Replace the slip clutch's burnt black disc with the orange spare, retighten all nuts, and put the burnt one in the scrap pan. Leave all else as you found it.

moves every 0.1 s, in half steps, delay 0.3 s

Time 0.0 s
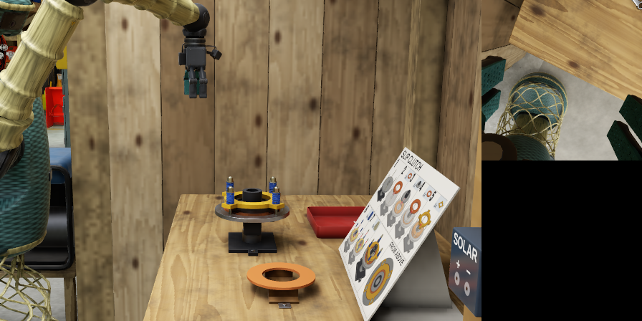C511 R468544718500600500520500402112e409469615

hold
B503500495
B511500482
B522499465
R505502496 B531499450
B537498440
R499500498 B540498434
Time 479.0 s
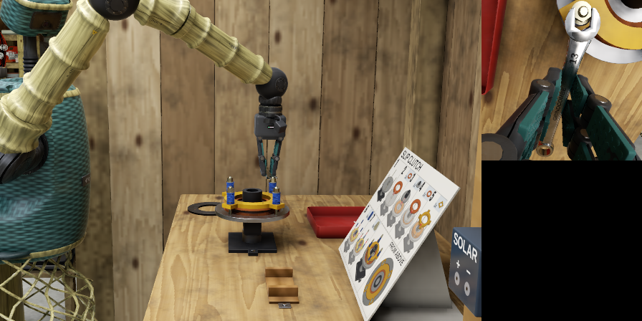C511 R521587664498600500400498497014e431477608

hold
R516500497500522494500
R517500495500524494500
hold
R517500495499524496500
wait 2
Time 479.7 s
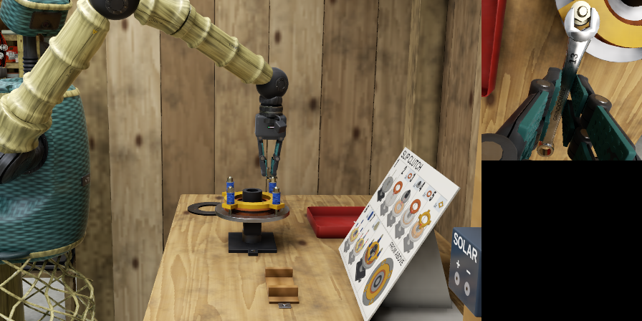C511 R521587664498600500400498498014e431477609

R510500496500510494500e495496497
R502500496500498494500
R495500494500488494500
R489500494500482497500
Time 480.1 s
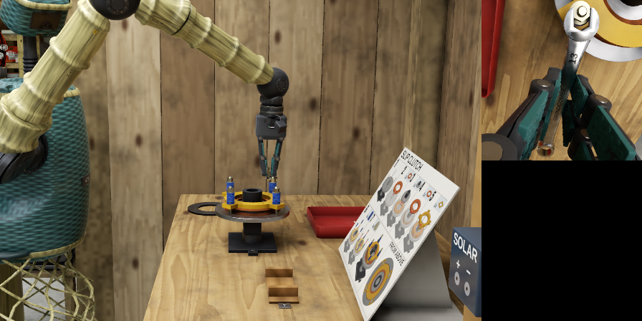C511 R521587664497600500400497499014e431477609

R490500495500484500500
R494498500500494500500
R494498511
R490498519
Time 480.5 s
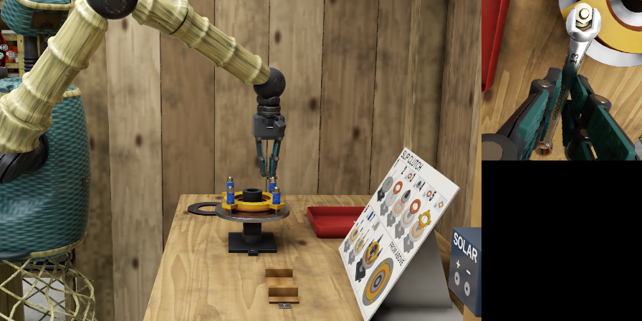C511 R520588664500600500401500489013e429477606

hold
R497500505
hold
hold
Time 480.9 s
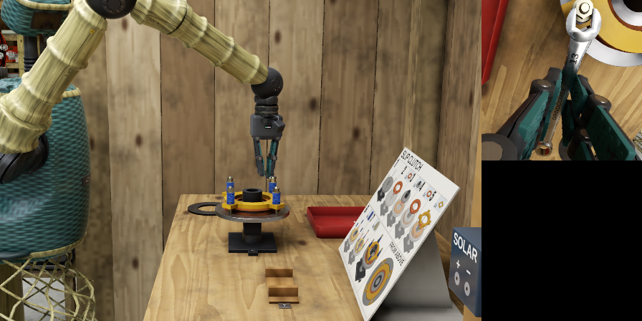C511 R519587665500600500401500487013e429476606

hold
hold
R498498501
hold
hold
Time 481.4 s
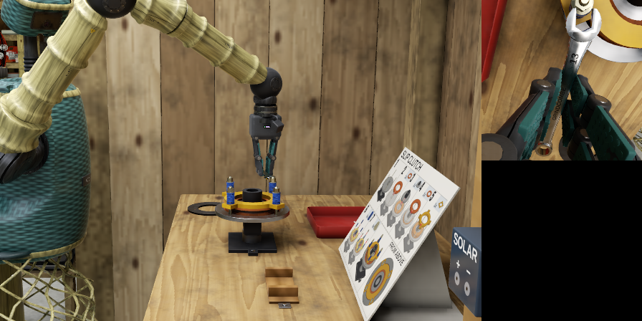C511 R518588666500600500401500487013e429476607

hold
R496488511e500500500
R493478522500496500500
R497470527500474500500
R503472527500448500500
R512492532501422502500e531536475
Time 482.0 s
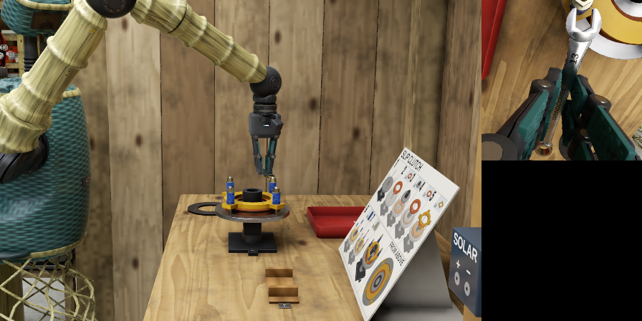C511 R518586668500600500401500486013e429476607

R516514539501404502500e550554472
R517528544500396500500e555562478
R516532545500392500500e555562484
R513536545500394500500e555564489
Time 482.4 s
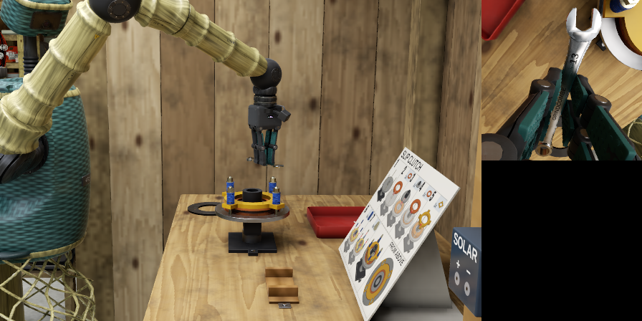C511 R519582674500600500417500445013e431479605

R514542543500394500500e553564493
R516548542502392499500e553568496
R516550545502392499500e551568500
R514556543500394500500e551570506
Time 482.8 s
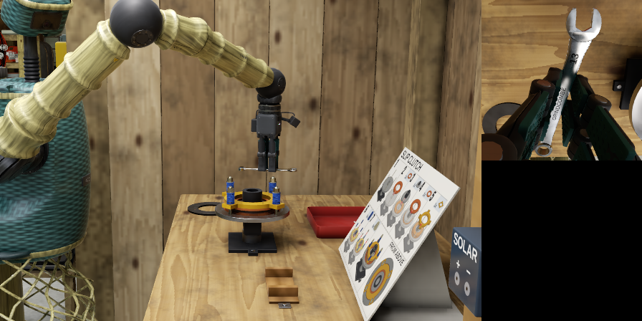C511 R522590684500600499481499402013e443492601

R514562543500392500500e550572512
R516570545500392500500e549576513
R514578543502398499500e546576516
R510584536502416499500e539570517
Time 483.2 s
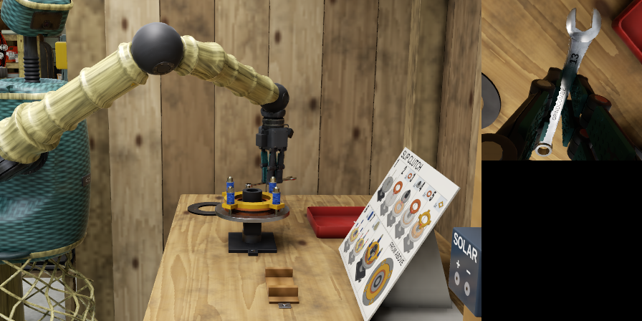C511 R526601693500600499558499419013e454507602

R508580525502440499500e530560513
R503562513500466500500e519542507
R500540503
R497520500
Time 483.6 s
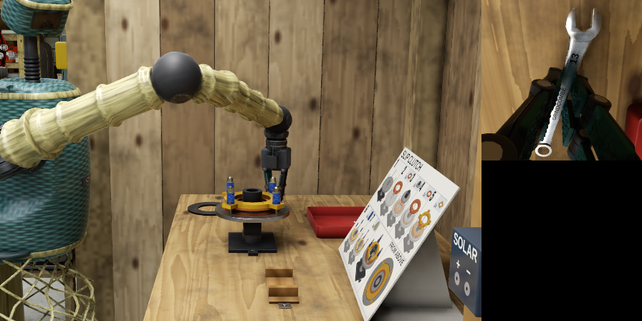C511 R529619701500600500597500474013e464523605

R498508501502500499519
R498504501
hold
hold
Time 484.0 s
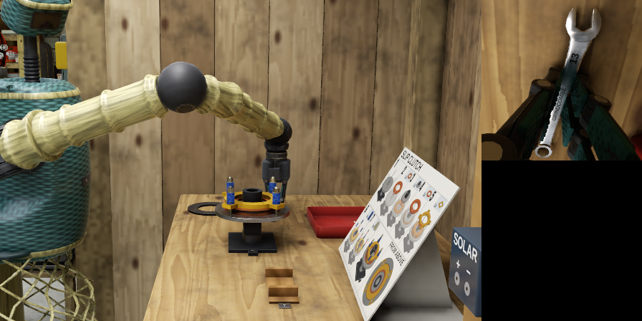C511 R529626702500600499599500484013e467529607

hold
hold
R497478500500502500522
R492452499500508500500
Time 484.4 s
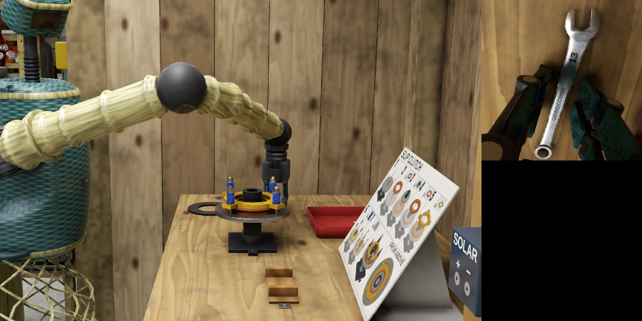C511 R529626702500600500599500484032e467529607

R465432499500530500500e475450487
R435430499500552500500e464436481
R412450497500570500500e457426482
R398472496498584501500e453422488
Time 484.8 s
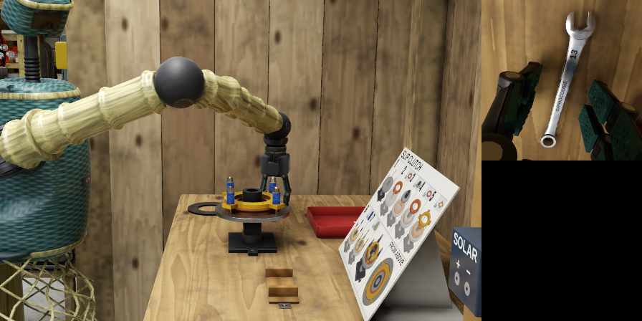C511 R527619702500600500598500478054e466526606

R391488494500590503500e452424494
R391500494501590502500e452426500
R388512494501590502500e454428511
R390522496500590503500e455430524
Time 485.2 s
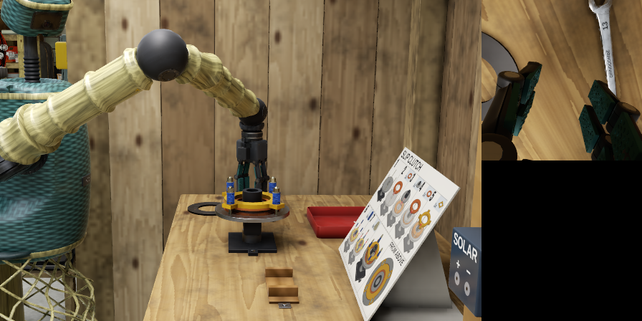C511 R508610702501600500572499431054e457511603

R412530497500572503500e468448528
R448538498498542501500e490478525
R477532499500518503500e503496516
R494516500500506503500e504502505
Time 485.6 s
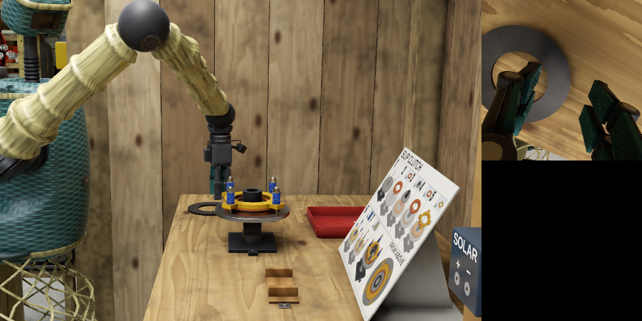C511 R485613701501600500515500401054e447495605

hold
R500498500500500500500
R500500500
hold
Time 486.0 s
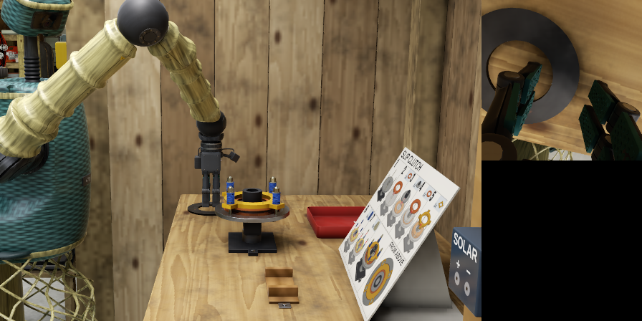C511 R480619700500600500502500400054e445491609

hold
hold
R500502500
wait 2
R498502501
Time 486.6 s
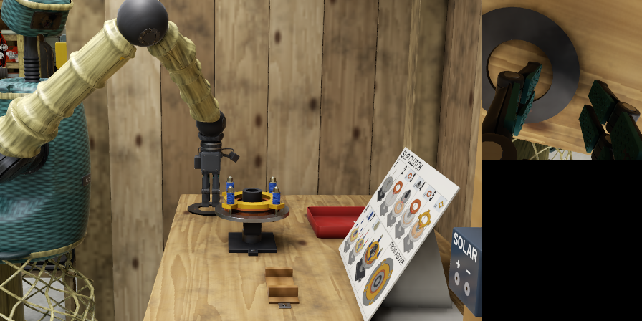C511 R480619700500600500502500400054e445492609

R496516501
R496530501
R498536501
R498532501e515516508
R498518501
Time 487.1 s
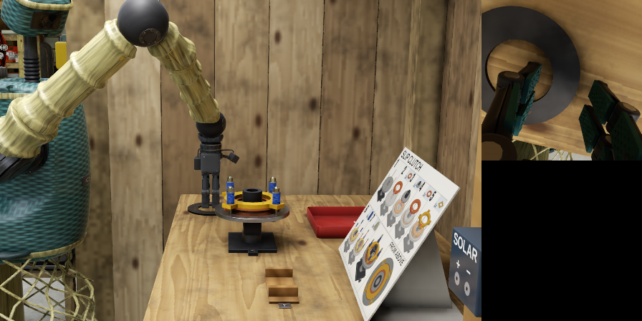C511 R480620700500600500502500400054e446492609

hold
hold
hold
R500504500500500500460
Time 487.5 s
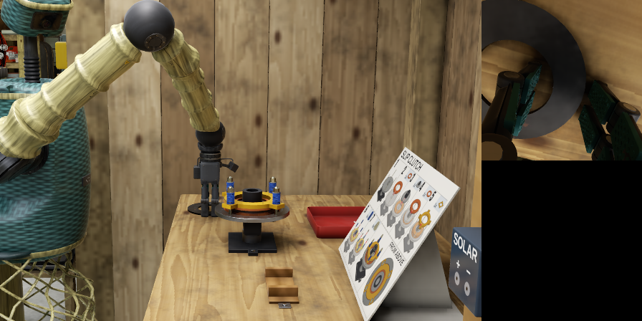C511 R480626701500600500502500400054e449494611

R500504500500500500490
R500504500500500500460
R500504500500500500460
R502504499500500500490
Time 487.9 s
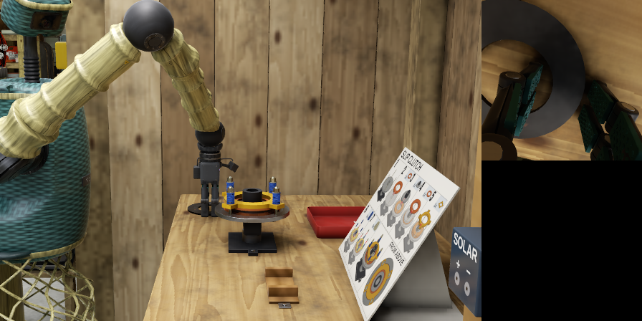C511 R480626701500600500502500400045e448494611

R500506500500500500490
R500506500500500500490
R500506500500500500490
hold
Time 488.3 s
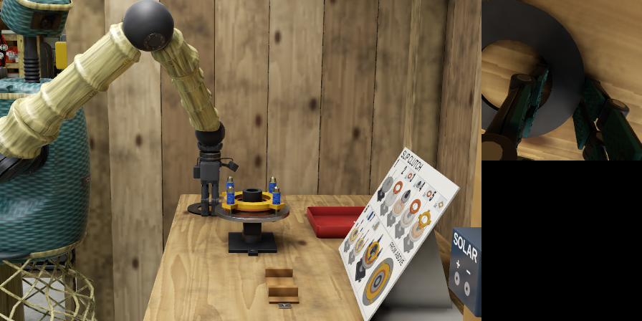C511 R480626701500600500502500400039e448494611

hold
R506478498
R515452492
R539434484e481492463
R564436473e490506458
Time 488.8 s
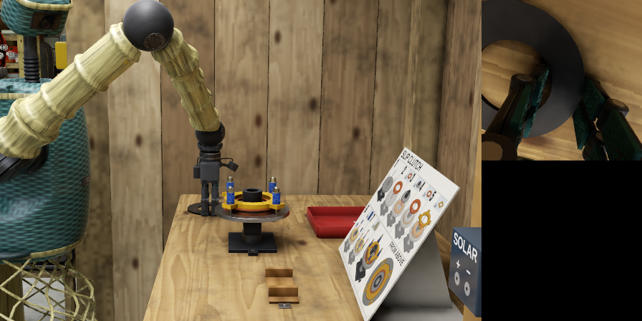C511 R480626701500600500502500400039e448494611

R584450466e498514462
R590466463e507520472
R595476462e511524479
R596480461e514526485
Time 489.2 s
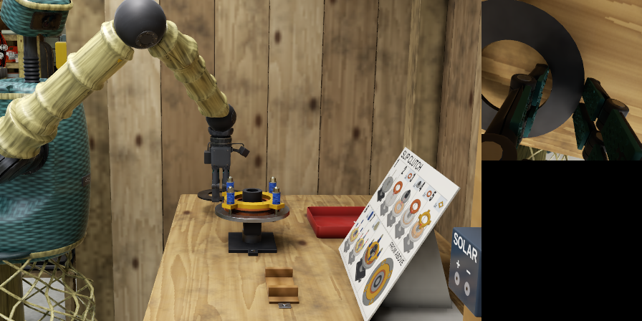C511 R490613696500600500502500400039e445493605

R598486459e518530490
R598490459e520530493
R597494462e523532499
R597496462e524534503
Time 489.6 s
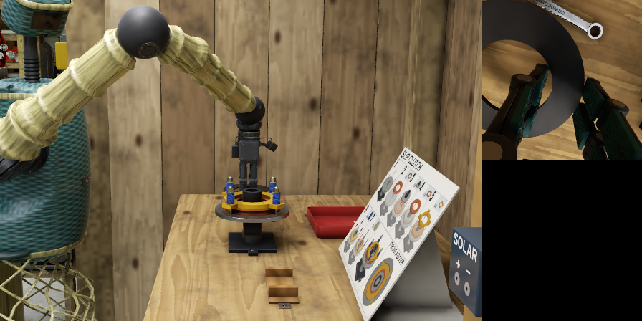C511 R510608688499600500502500400039e447498599

R597498462e527538506
R596498461e528538507
R596500461e530540513
R597504462e531542518
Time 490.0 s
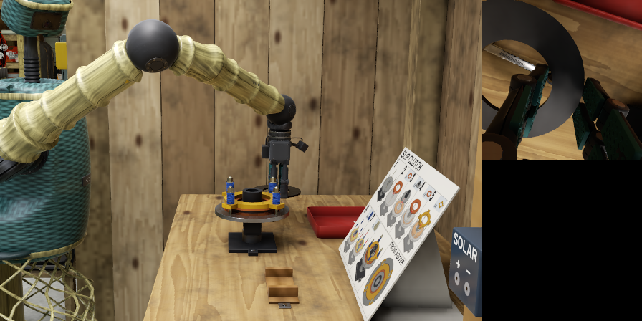C511 R531607679499600500502500400039e452506599

R597508462e534546523
R597508462e535550528
R595510462e536554532
R592514465e535554536
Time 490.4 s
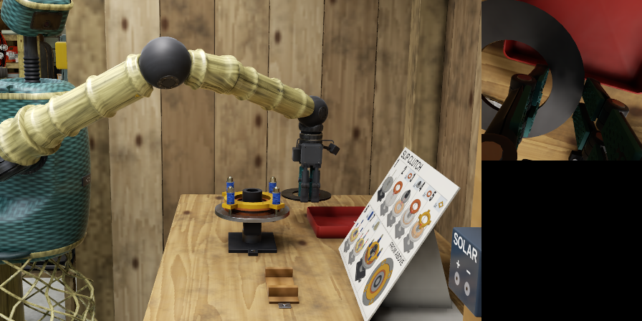C511 R552607670499600500502500400039e459515601

R570522473e531548532
R546524483
R520516493
hold
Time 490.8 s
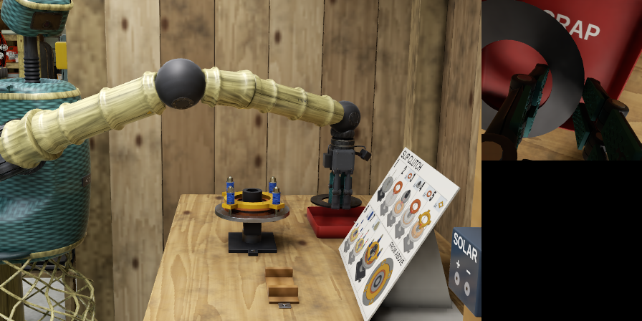C511 R572610662499600501502501400039e466527608

hold
R500498503
R501502502
R500516503
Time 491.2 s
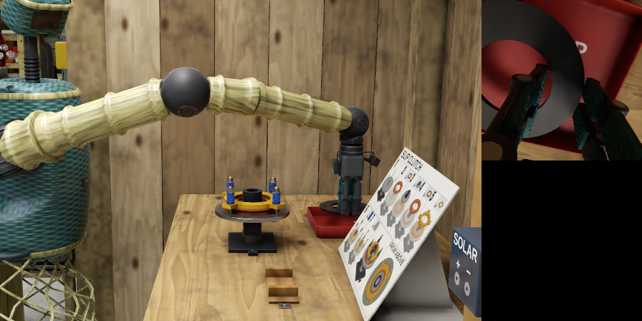C511 R576613660500600500502500400039e469532611

R500532506
R501542504
R501542502
R497536500
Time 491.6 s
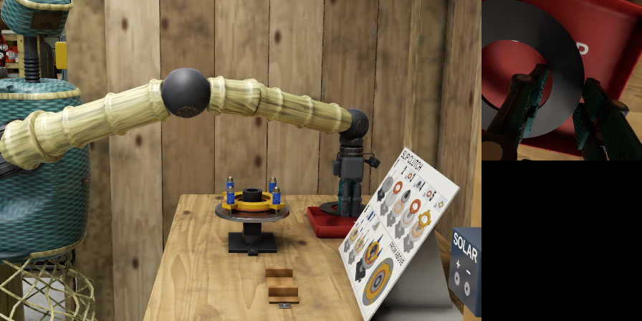C511 R576615660500600500502500400039e469532611

R497528500e505518493
R500514500
R500504500500500500511
hold
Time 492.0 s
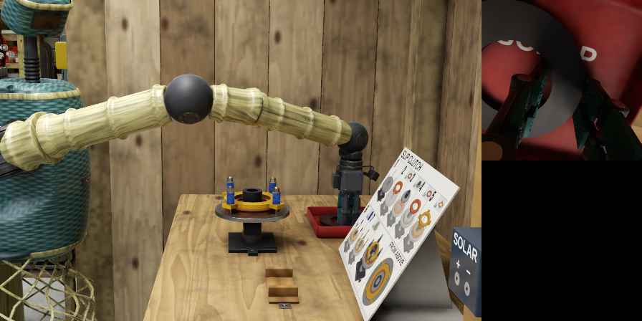C511 R576624661500600500502500400039e471536611

hold
hold
hold
hold
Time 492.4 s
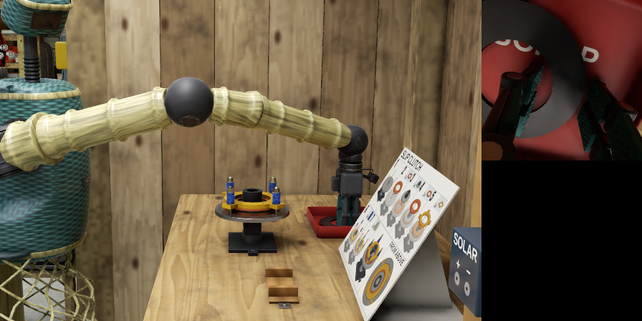C511 R576625661500600500502500400050e471538611

hold
hold
R500498500
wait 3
R500470500
R500438500500500500510
R496416501
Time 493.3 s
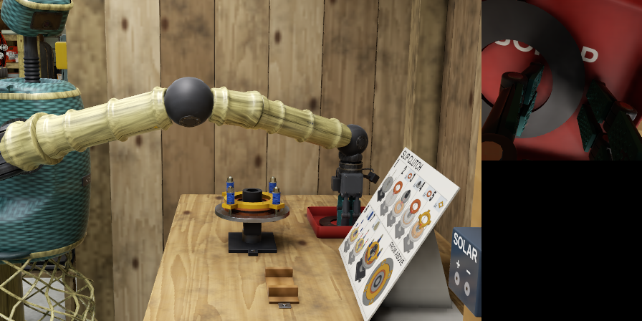C511 R576625660500600500502500400050e471537611

R489412502e485458495
R476408500e477450483
R460408497e468440475
R451404498e461434471
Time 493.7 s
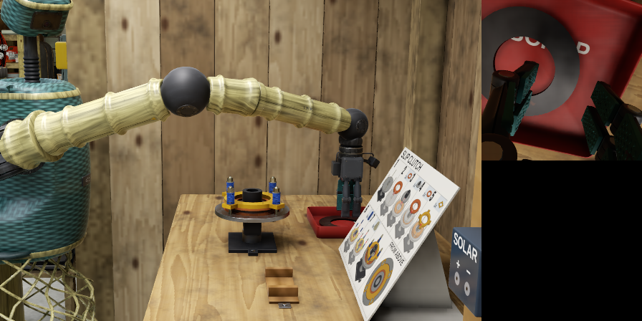C511 R576611661500600500502500400060e469532611

R449410500e462440472
R456428499e467450478
R467448499e475466484
R482470500
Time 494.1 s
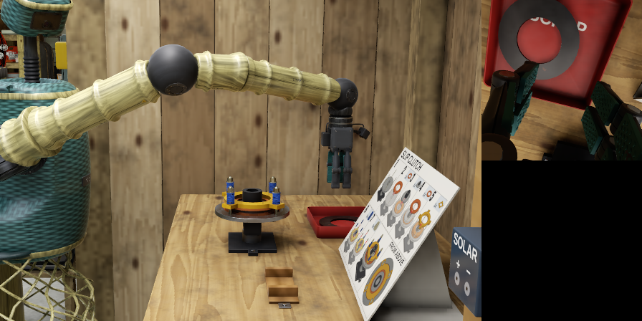C511 R567591660501600500502500400060e463519606

hold
hold
hold
hold
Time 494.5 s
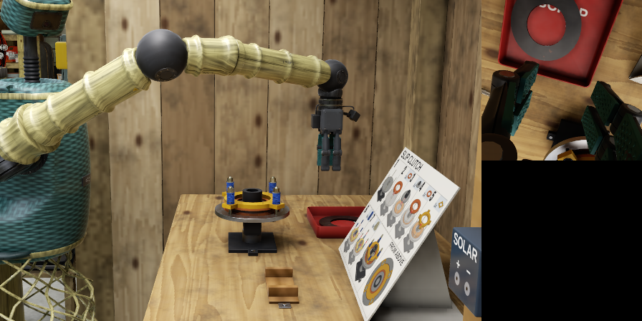C511 R561582660501600500502500400060e457511602

hold
hold
hold
hold
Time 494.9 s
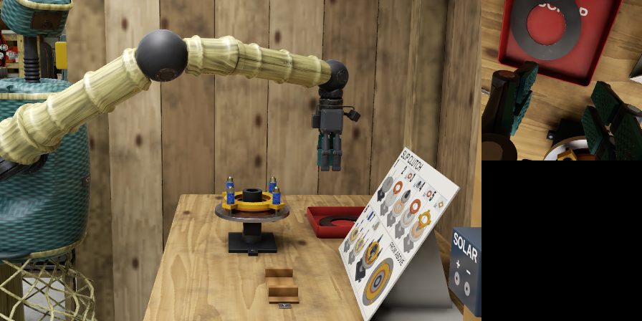C511 R561582660500600500502500400060e457511602

hold
hold
hold
hold
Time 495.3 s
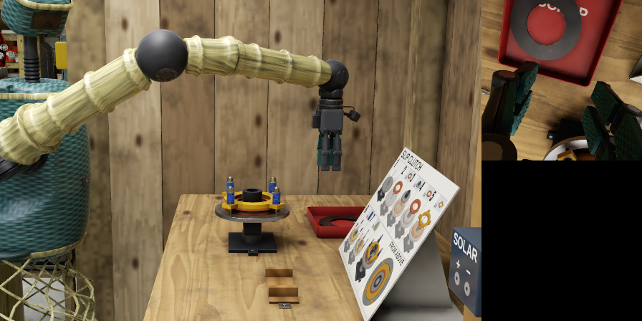C511 R561582660500600500502500400060e457511602

done
